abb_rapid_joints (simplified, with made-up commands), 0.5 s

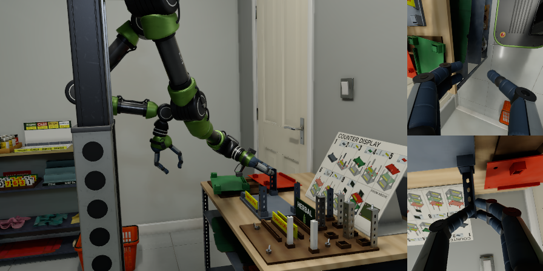R joints -55 26 39 -64 -87 5, 553 117 110, 85 2 -53, -1 100 2, 0, tips 0 -8 145, 12 8 146, -12 8 146. L joints -2 -52 132 0 -99 -2, 156 216 138, 37 -4 -93, -93 6 -37, 42, tips 0 30 146, 12 -29 147, -12 -29 147. Torso joints 787. Base. Camera 15 -1232 474, 19 97 -14, 98 -19 -3
T_ROB_R: MoveAbsJ [-55.0,26.1,38.7,-64.1,-87.1,5.3], v10, fine, tool0;
T_ROB_R: g_MoveTo 0.0;
T_ROB_R: Set_thumb [0.0,-7.6,145.0];
T_ROB_R: Set_index [11.5,7.9,145.8];
T_ROB_R: Set_middle [-11.5,8.2,146.1];
T_ROB_L: MoveAbsJ [-1.7,-51.8,132.0,0.0,-98.5,-2.2], v10, fine, tool0;
T_ROB_L: g_MoveTo 41.6;
T_ROB_L: Set_thumb [0.0,29.9,145.7];
T_ROB_L: Set_index [11.5,-28.9,146.7];
T_ROB_L: Set_middle [-11.5,-28.9,146.7];
Set_torso [786.7];
Set_base [0.0,0.0,0.0];

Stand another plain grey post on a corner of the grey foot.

T_ROB_R: MoveAbsJ [-55.0,26.1,38.6,-64.1,-87.1,5.4], v10, fine, tool0;
T_ROB_R: g_MoveTo 13.1;
T_ROB_R: Set_thumb [0.0,-15.7,145.1];
T_ROB_R: Set_index [11.5,14.1,146.0];
T_ROB_R: Set_middle [-11.5,14.4,146.3];
T_ROB_L: g_MoveTo 42.1;
T_ROB_L: Set_thumb [0.0,30.2,146.0];
T_ROB_L: Set_index [11.5,-29.2,146.8];
T_ROB_L: Set_middle [-11.5,-29.2,146.8];
Set_base [0.1,0.1,0.0];
